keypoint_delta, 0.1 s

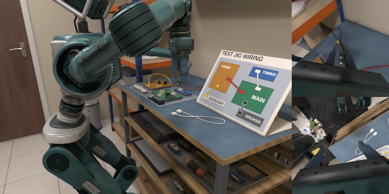R 103 172 704, 0 100 0, -11 0 99, 110. L 229 321 1432, 10 59 80, 81 42 -41, 26. Base. Camera 424, -1 33 94, 100 4 0

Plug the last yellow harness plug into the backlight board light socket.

R500500500 L511510524487502503475517485
